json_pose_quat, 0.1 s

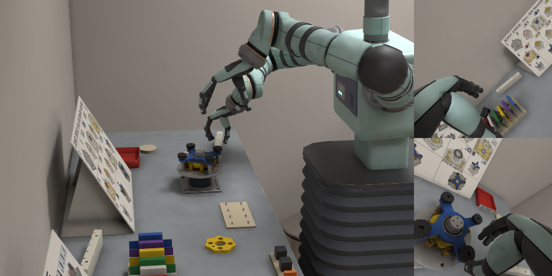R 387 -277 144, 0 0 -100, 79 -62 0, 38, tips 13 14 105, 18 65 105, 3 64 105. L 437 240 404, 0 0 -100, -100 0 0, 81, tips 13 10 103, 18 -89 104, 3 -90 105. Base. Camera 643 1691 859, -11 -93 -34, -99 11 0
{"right": {"position": [0.387, -0.277, 0.144], "rotation": [0.000, 0.900, 0.437, 0.001], "gripper": 0.038, "thumb": [0.013, 0.014, 0.105], "index": [0.018, 0.065, 0.105], "middle": [0.003, 0.064, 0.105]}, "left": {"position": [0.437, 0.240, 0.404], "rotation": [0.000, -0.708, 0.707, -0.001], "gripper": 0.081, "thumb": [0.013, 0.010, 0.103], "index": [0.018, -0.089, 0.104], "middle": [0.003, -0.090, 0.105]}, "base": [0.000, 0.000, 0.000]}

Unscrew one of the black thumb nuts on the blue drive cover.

{"right": {"position": [0.386, -0.277, 0.143], "rotation": [0.002, 0.901, 0.433, 0.000]}, "left": {"position": [0.437, 0.239, 0.404]}}
